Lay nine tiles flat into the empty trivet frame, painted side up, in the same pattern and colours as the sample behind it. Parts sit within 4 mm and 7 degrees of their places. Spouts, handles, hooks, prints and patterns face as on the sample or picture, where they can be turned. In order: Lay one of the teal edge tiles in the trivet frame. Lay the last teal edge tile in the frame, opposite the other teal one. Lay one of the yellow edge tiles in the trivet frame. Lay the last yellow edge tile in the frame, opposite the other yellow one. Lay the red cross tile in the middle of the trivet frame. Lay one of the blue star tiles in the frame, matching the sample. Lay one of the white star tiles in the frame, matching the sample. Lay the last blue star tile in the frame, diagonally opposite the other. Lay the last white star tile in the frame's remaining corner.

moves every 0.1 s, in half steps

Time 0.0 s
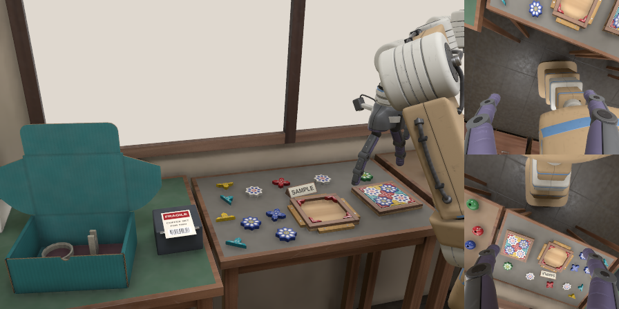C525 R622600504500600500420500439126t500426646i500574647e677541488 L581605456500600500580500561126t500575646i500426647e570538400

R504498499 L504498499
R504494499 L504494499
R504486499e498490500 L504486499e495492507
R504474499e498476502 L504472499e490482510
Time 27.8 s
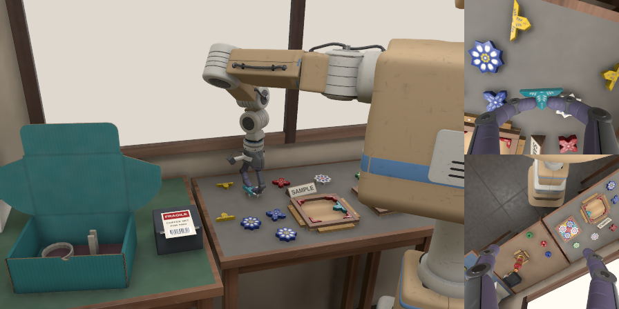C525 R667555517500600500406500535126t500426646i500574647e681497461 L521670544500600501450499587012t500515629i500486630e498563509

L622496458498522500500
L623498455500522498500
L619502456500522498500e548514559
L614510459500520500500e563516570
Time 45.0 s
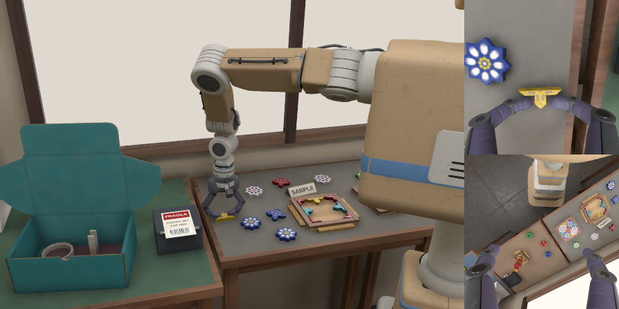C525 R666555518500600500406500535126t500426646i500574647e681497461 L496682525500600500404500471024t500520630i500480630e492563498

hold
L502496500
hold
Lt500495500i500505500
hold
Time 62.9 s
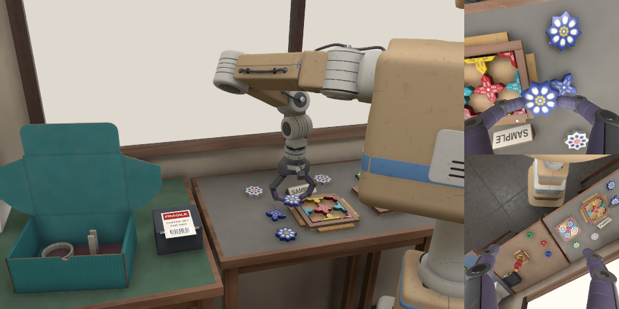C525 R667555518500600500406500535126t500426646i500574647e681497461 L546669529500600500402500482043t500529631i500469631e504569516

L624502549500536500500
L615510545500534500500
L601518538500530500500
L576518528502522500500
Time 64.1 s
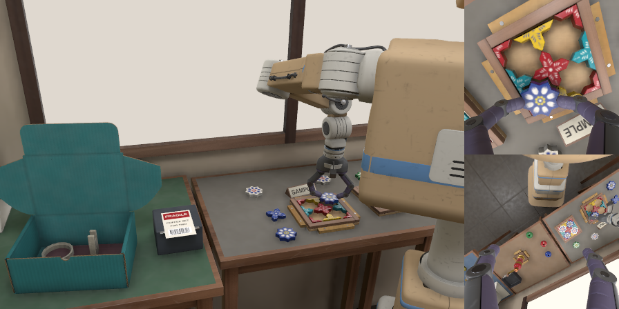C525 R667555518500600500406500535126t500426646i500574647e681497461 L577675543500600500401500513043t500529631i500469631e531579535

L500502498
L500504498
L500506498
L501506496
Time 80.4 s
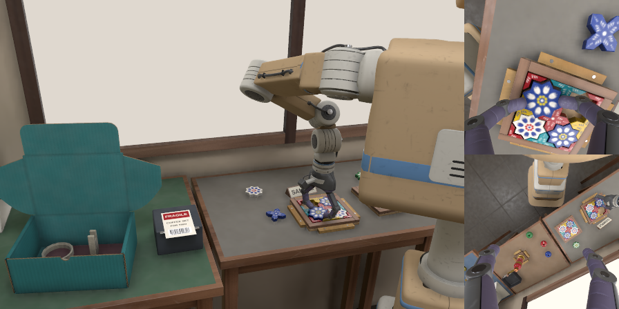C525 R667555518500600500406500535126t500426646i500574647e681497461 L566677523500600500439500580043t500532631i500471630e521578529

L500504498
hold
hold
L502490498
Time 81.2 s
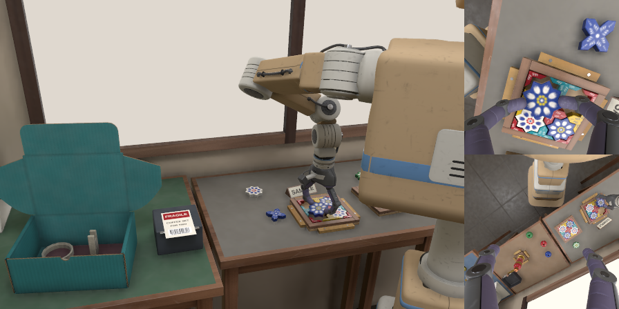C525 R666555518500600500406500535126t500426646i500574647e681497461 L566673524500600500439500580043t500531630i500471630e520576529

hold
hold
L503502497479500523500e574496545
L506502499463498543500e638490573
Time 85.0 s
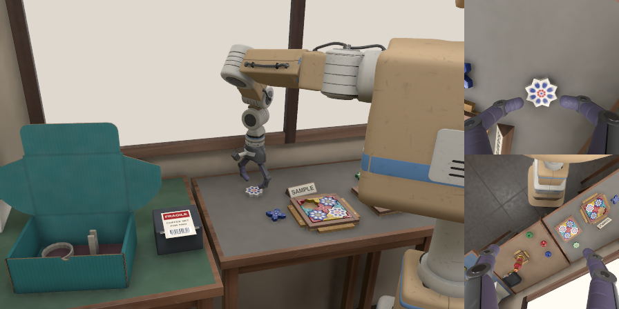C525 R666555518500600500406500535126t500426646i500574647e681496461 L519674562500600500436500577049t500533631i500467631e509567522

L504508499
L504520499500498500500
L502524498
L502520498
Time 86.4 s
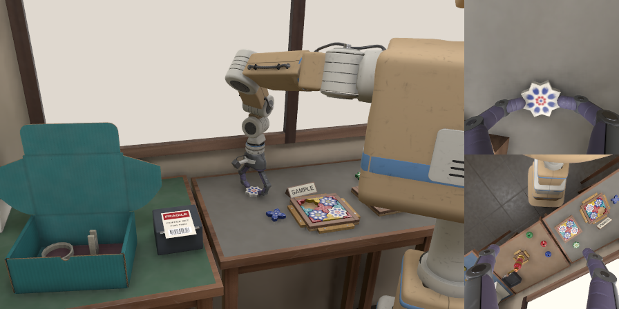C525 R666555518500600500406500535126t500426646i500574647e681496461 L520681562500600500435500576043t500530631i500470631e512571524

Lt500498498i500508498
Lt500495498i500511497
Lt500493498
L501490496
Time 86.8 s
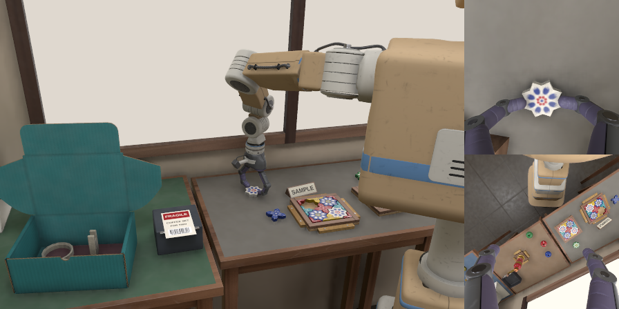C525 R666555518500600500406500535126t500426646i500574647e681496461 L520681562500600500435500576043t500531630i500471631e512571524

L501482496e498490500
L502472498i500511496e496484499
L502466498e493484495
L501464496e493482495
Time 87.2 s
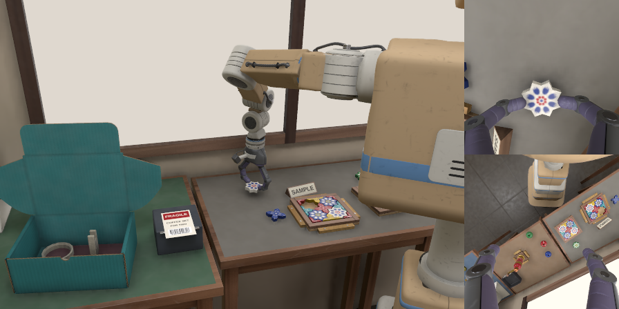C525 R666555518500600500406500535126t500426646i500574647e681497461 L520676562500600500435500576043t500531630i500471631e510568523

L509464494
L527468484
L549472470500502500500
L574480456
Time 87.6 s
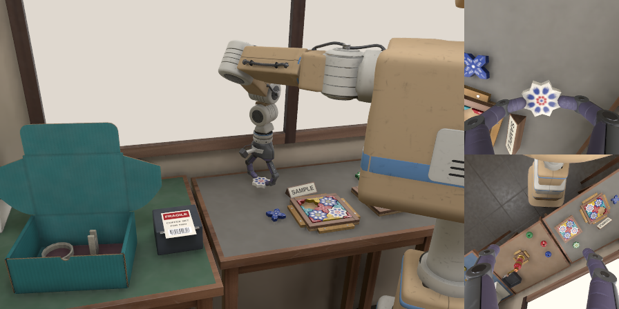C525 R666555518500600500406500535126t500426646i500574647e681496461 L527670558500600500436500577043t500531630i500471631e507564521

L594488446500504500500
L605496441
L609500438500504500500
L600510442e546516539
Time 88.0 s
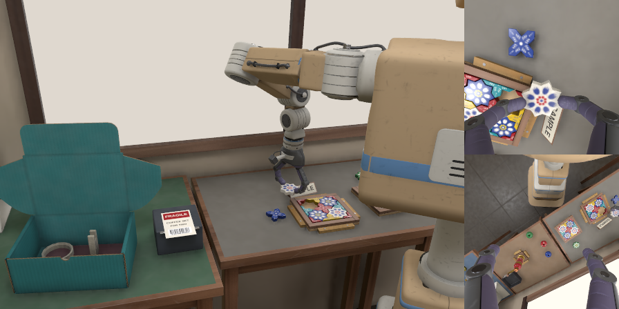C525 R667555518500600500406500535126t500426646i500574647e681496461 L550670545500600501438499579043t500531630i500471631e511566524

L589518449498502498500e553518541
L563520463
L541516474500502498500
L518506488
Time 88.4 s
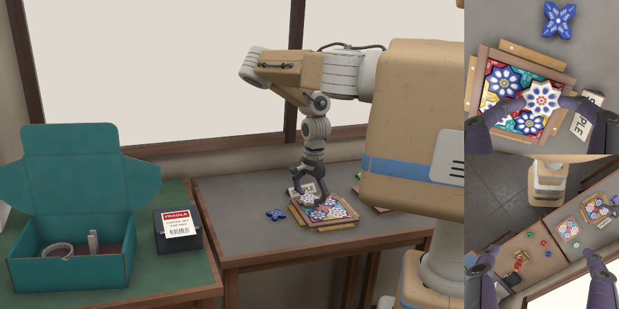C525 R667555518500600500406500535126t500426646i500574647e681497461 L562674538500600500439500579043t500531630i500471631e520569531

L505500495
L502496498
hold
hold
L502498500
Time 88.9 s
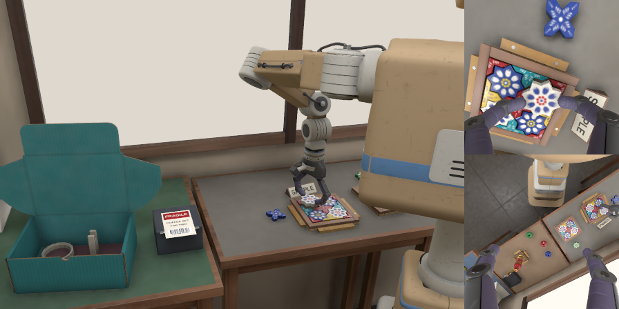C525 R667555518500600500406500535126t500426646i500574647e681497461 L562674538500600500439500579043t500531630i500471631e520570531

L502500502500498500500
L502502500
L502502498
L500504498
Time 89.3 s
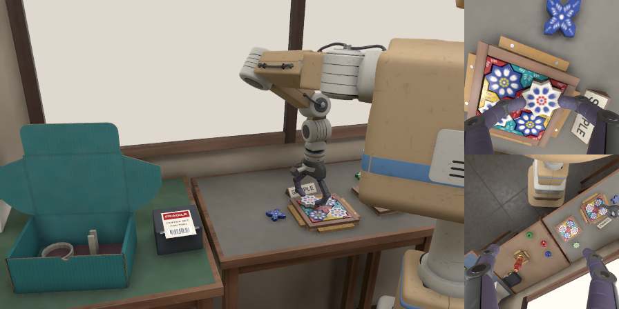C525 R666555518500600500406500535126t500426646i500574647e681497461 L562675539501600500438500579043t500531630i500471631e521570531

L500506498
L502506498
L501506496
hold
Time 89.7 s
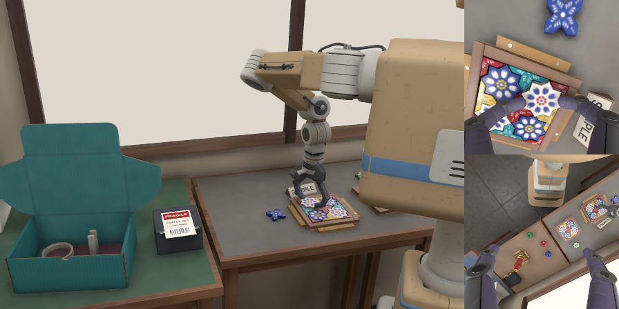C525 R667555518500600500406500535126t500426646i500574647e681497461 L562677539500600500439500579043t500531630i500471631e521572531

L502498498
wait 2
Lt500495498i500508497
Lt500498499i500503499
Lt500501500i500499500
Lt500504500i500497500
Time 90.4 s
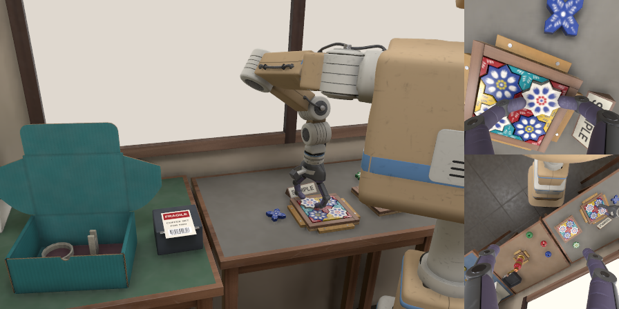C525 R666555518500600500406500535126t500426646i500574647e681497461 L562677539500600500438500579043t500531630i500471631e521572531

Lt500504501i500496501
hold
Lt500500501
L502490498t500499500
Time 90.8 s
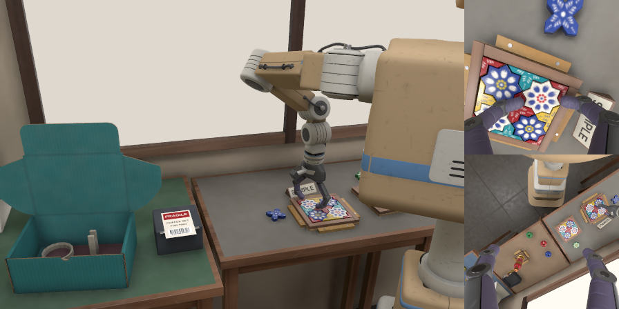C525 R666555518500600500406500535126t500426646i500574647e681497461 L562677539500600500438500579051t500535631i500467632e521572531

L500478498
L500466498
L502458498500500502500
L502450498
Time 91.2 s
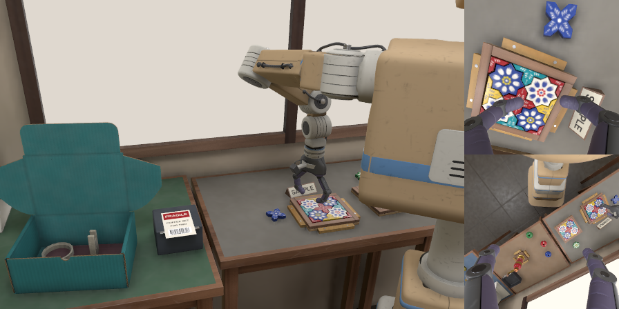C525 R666555518500600500406500535126t500426646i500574647e681497461 L562671539500600500438500579050t500533631i500467632e520569531

L501446496
L501454496
L502466498
L502480498
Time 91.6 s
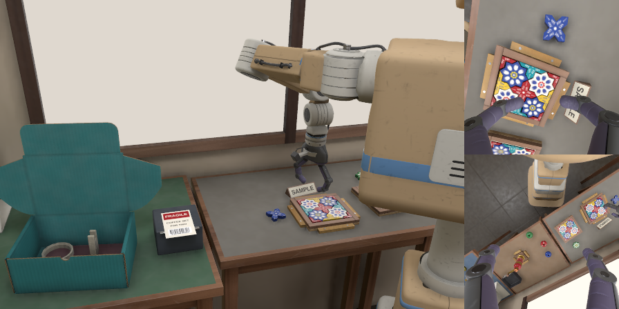C525 R666555518500600500406500535126t500426646i500574647e681497461 L562662539500600500438500579050t500533631i500467632e517564530

L502492498
hold
hold
L502490500t500501503i500494508
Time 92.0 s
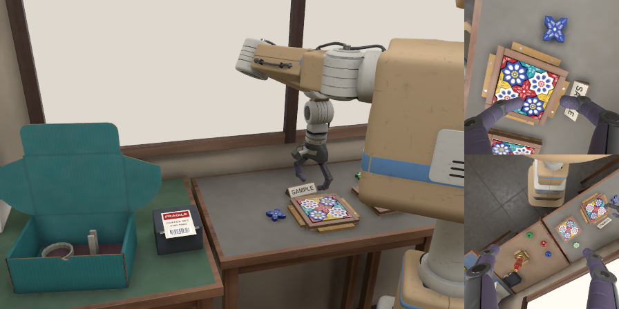C525 R666555518500600500406500535126t500426646i500574647e681497461 L562661539500600500438500579050t500533631i500467632e518564530

L501482504t500509512i500482515
L502472508t500522514i500476512
L501462512t500533511i500471507
L502452516t500530504i500478502e498474500
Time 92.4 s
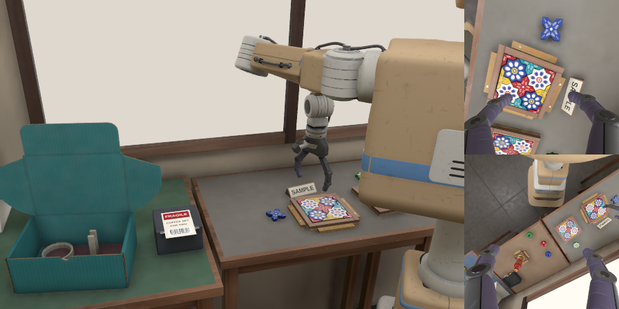C525 R666555518500600500406500535126t500426646i500574647e681497461 L562656541500600500438500579097t500555646i500442647e517561530

L502448518t500519500i500484500e500470502
L502452518e500474502
L502456516e498480500
L502466510e502482502
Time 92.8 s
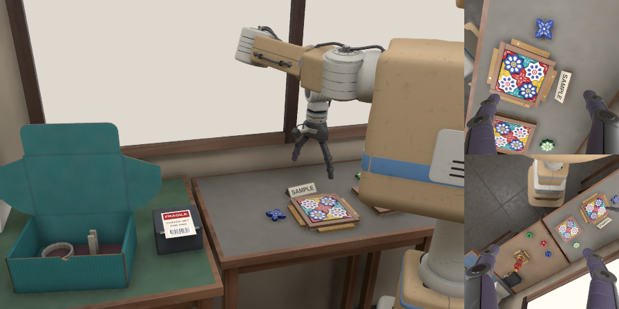C525 R667555518500600500406500535126t500426646i500574647e681497461 L562647545500600500438500579126t500574646i500426647e517556530

L501478506e505484503
L502488502
hold
hold
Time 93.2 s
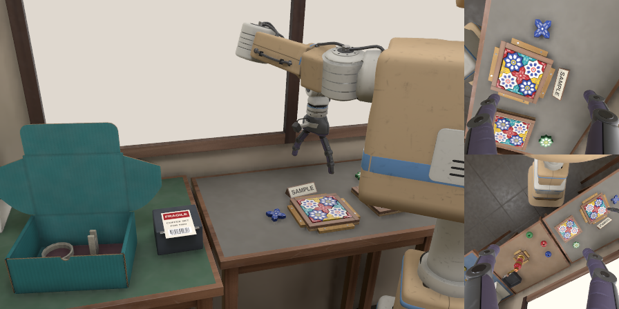C525 R667555518500600500406500535126t500426646i500574647e681496461 L562644546500600500438500579126t500574646i500426647e517553530

hold
hold
hold
hold
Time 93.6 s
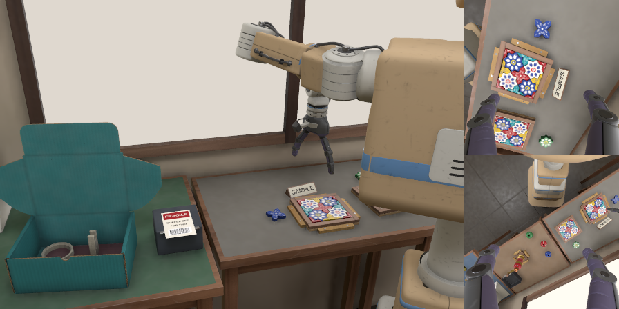C525 R666555518500600500406500535126t500426646i500574647e681496461 L562644546500600500438500579126t500574646i500426647e517554530

hold
hold
hold
hold
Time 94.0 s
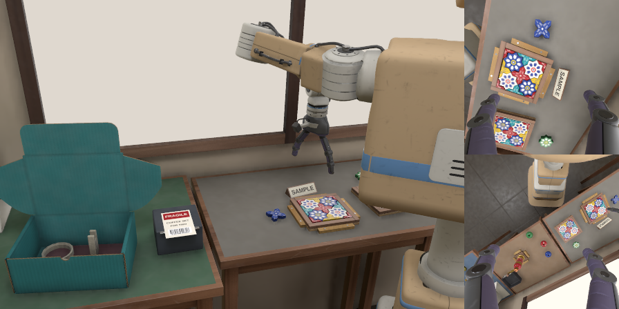C525 R666555518500600500406500535126t500426646i500574647e681496461 L562644546500600500438500579126t500574646i500426647e517554530

done
